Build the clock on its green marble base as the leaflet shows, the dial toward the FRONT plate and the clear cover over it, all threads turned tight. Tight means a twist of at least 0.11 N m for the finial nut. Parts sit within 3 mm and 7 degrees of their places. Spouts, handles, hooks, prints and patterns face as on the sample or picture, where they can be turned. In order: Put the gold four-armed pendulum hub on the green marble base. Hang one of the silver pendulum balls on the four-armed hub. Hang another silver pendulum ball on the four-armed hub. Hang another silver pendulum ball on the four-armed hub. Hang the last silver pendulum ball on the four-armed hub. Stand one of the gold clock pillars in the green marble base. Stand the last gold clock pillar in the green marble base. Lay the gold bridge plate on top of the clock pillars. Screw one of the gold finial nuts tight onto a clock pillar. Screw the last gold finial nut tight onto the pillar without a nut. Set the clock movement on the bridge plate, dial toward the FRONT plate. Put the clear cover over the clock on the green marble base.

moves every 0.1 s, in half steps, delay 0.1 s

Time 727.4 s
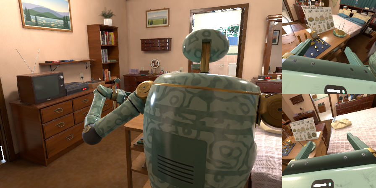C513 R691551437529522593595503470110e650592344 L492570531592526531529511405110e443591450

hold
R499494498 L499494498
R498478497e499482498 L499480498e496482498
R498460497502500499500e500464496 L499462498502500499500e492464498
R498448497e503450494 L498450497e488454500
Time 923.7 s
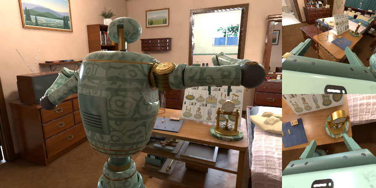C513 R609563516519589541592499460086e598523422 L416550598592526530528511405110e363571518

B501509506
B502520514
B504531522
B505541528
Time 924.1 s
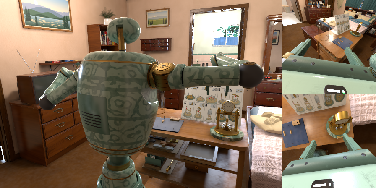C513 R607564521518589542592500462086e596523426 L412550599591526532530511405110e359571518

B505549532
B505554536
B505556538
B505556539
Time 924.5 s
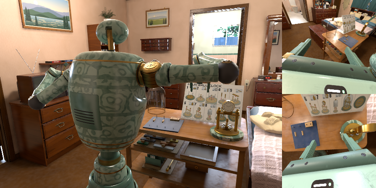C513 R587563546514589543595499470086e585523450 L386550606588526540538511408110e341571521

B505554537
B505550534
B504542528
B504533522
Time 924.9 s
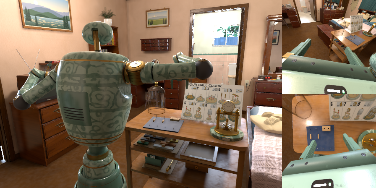C513 R560563573510589544598499480086e570523477 L354551611583526549548511413110e319571521

B503522515
B501511508
hold
hold
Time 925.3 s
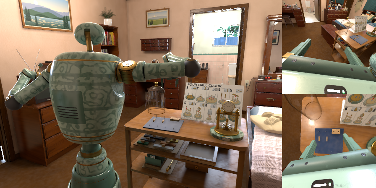C513 R548563584508589544599499485086e562523489 L340551613581526553552511415110e310571521

hold
hold
hold
hold
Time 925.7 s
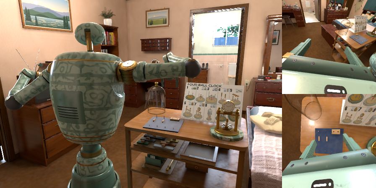C513 R548563583507589545599499485086e562523489 L340550612581526553552511415110e310571520

hold
hold
hold
R496498509500500500464
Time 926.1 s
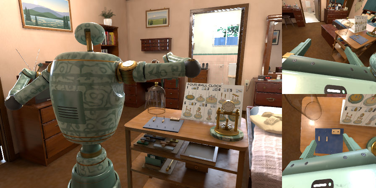C513 R548563583507589545599499485086e562523489 L340550612581526553552511415110e310571520

R492498526
R484496551500504500500
R475494573500506500500
R471492592500508500500
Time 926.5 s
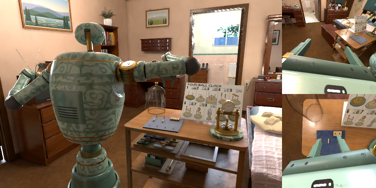C513 R546563591508589544599499484050e562520495 L341550612581526553552511415110e310571520

R467492601502508499500
R465490606502510499500
R465490609503510501500e470472611
R465490609503510501500
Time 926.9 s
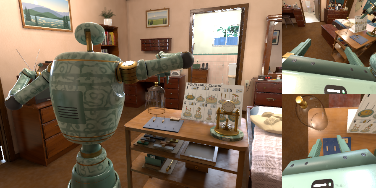C513 R539561612511589544597499477050e560514517 L341550612581526553552511415110e310571520

R465490606502510499500
R465490606502508499500
R467492605502508499500
R472500598502508499500
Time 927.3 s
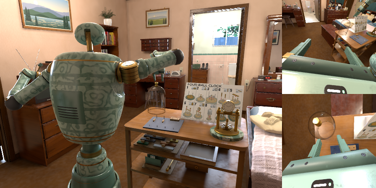C513 R532560634513589543596500471050e551510540 L340550612581526553552511415110e310571520

R478508585502508499500
R490514557
R498516532
R503510512
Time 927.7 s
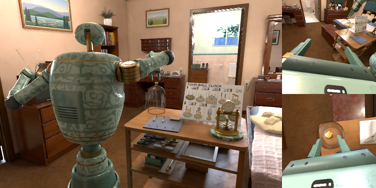C513 R528562649515589543594499467050e540512555 L340551612581526553552511415110e310571520

hold
hold
hold
R503508501
R505516504501502502500
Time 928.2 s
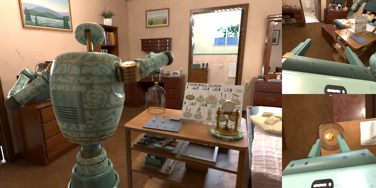C513 R528563650515589543594499467050e539513557 L340550612581526553552511415110e310571520

R508530509
R508538514
R506536515
R504524511
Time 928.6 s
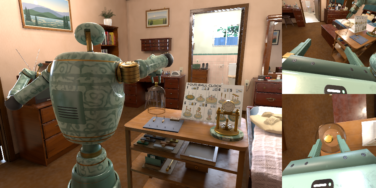C513 R530568652515589543594500466050e538516558 L340550612581526553552511415110e310571520

hold
R500502500
hold
hold
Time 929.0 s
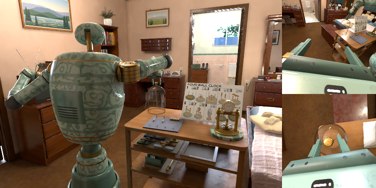C513 R530572654515589543594500466050e537518559 L340550612581526553552511415110e310571520

R500500500500500500460
R500500500500500500460
R499498498500500500471
hold
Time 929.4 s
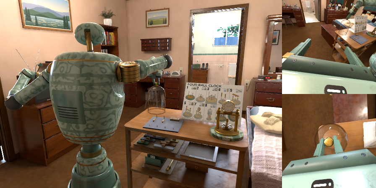C513 R530572654515589543594500466027e537518559 L340550612581526553552511415110e310571520

R502496499
R502492499
R500484500
R499474498
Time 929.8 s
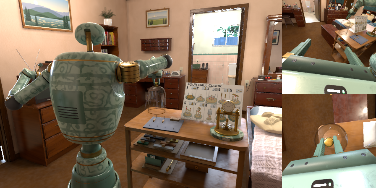C513 R530571654515589543594500466027e537518559 L341550612581526553552511415110e310571521

R499464498
R500452496
R503442494502502499500
R509436488502504499500
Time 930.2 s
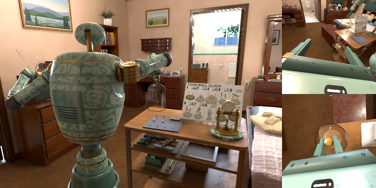C513 R530564654515589543594500466027e537515559 L341550612581526553552511415110e310571521

R517430481502506499500
R523424472500506500500
R532424460500508500500
R544424449503508501500
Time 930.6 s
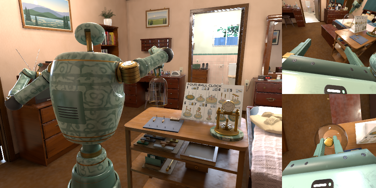C513 R534550649517589542593500463027e538508556 L341550612581526553552511415110e310571521

R556428437503510501500
R563434426502510499500
R568442418500512500500
R573450415500512500500
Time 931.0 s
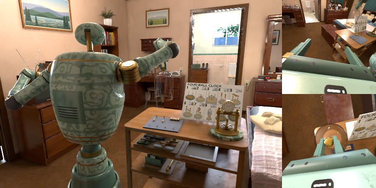C513 R546536636521589541590499456027e545500544 L341550612581526553552511415110e310571521

R575460411501510502500
R575466411503510501500
R576470409502512499500
R576472409500512500500
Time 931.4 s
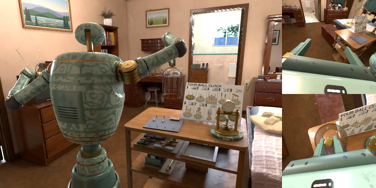C513 R561528618523589540586500449027e553499528 L341550612581526553552511415110e310571521

R576474409500510500500
R577474410500510500500e517508427
R577474410502512499500e514510429
R577474410503512501500e510512431
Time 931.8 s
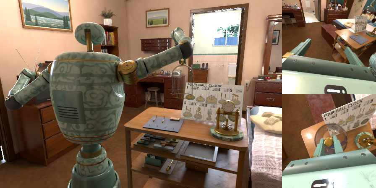C513 R577524599526589537582499443027e557500512 L341550612581526553552511415110e310571521

R576474409501512502500
R576474409500510500500
R577474410502510499500
R579474409502512499500
